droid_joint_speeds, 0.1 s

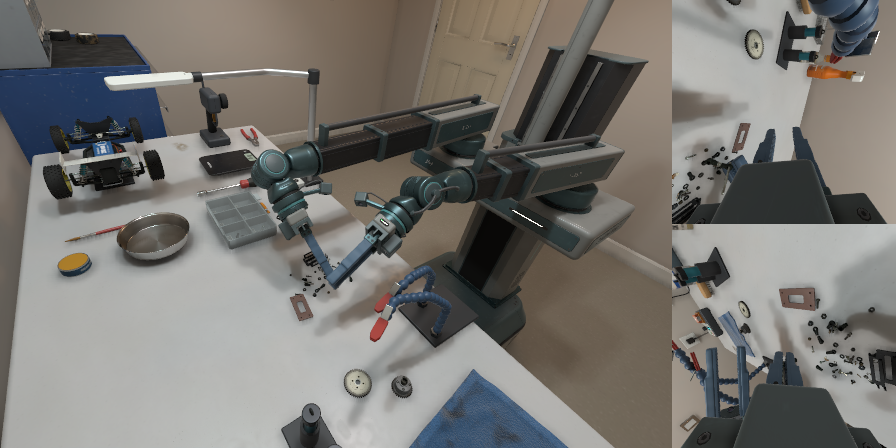R joints -4 166 159 48 -98 26, 730 55 806, -19 72 -66, -39 -68 -63, 4. L joints -9 51 54 -28 -32 137, 759 113 853, 88 11 -47, 42 31 85, 24. Torso joints 476. Camera 1006 419 1277, -49 -63 -61, -83 55 9

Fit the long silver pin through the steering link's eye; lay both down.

[-0.08, -0.013, -0.013, -0.01, -0.15, -0.64, 1.00, 0.17, 0.084, 0.083, 0.88, 0.10, 0.07, 0.70, 0.000]
